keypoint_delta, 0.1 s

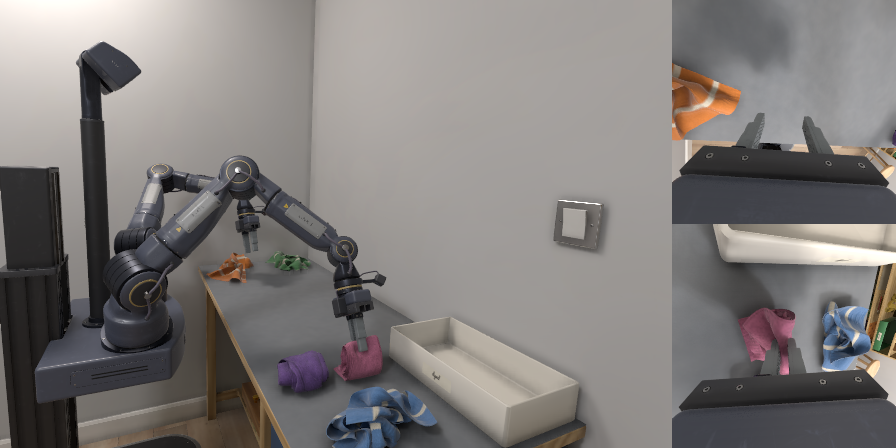R 71 401 835, 22 89 -41, 41 -46 -79, 10. L -312 319 1449, 19 95 -24, 59 -31 -75, 55. Base. Camera 1231, 1 14 99, 100 -4 0

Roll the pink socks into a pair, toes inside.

R484511530517484470511482481 L500500500 B500500500
